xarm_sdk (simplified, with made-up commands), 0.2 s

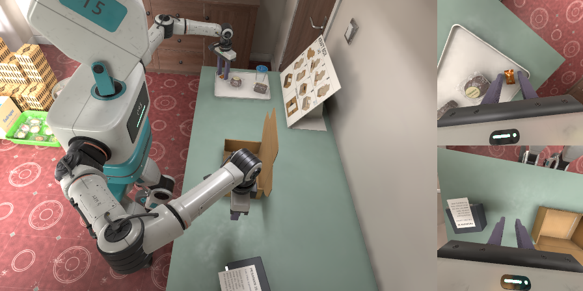R 482 -240 163, 0 0 -100, -3 100 0, 30. L 394 637 18, 0 0 -100, -71 70 0, 43. Base. Camera 418 -590 927, -1 62 -78, 100 8 5
right.set_servo_cartesian([482.0, -240.4, 162.8, -179.8, 0.2, -178.3])
right.set_gripper_position(196)
left.set_servo_cartesian([394.0, 637.4, 17.5, 179.8, -0.1, -134.5])
left.set_gripper_position(286)
base.move(0.0, 0.0, 0.0)

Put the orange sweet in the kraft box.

right.set_servo_cartesian([481.8, -240.6, 162.7, -179.8, 0.1, -178.3])
left.set_servo_cartesian([395.0, 637.7, 17.6, 179.8, 0.0, -134.5])
left.set_gripper_position(259)
